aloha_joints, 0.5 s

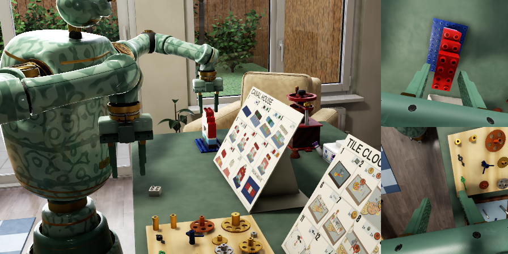R joints 109 70 -89 121 -123 118 72, 421 -319 210, -2 0 -100, 86 50 -1, 48. L joints 63 102 -60 121 122 -96 -12, 346 479 150, 0 0 -100, 88 48 0, 48. Torso joints 254. Base. Camera 870 -1111 560, -34 90 -27, 94 34 -4
[1.104, 1.773, -1.044, 2.104, 2.123, -1.674, -0.206, 0.44, 1.900, 1.224, -1.562, 2.119, -2.145, 2.056, 1.251, 0.44, 0.254, 0.000, 0.000, 0.000]

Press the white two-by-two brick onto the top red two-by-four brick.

[1.082, 1.641, -0.884, 2.189, 2.203, -1.870, 0.056, 0.44, 1.900, 1.223, -1.562, 2.118, -2.145, 2.056, 1.251, 0.44, 0.254, 0.000, 0.000, 0.000]
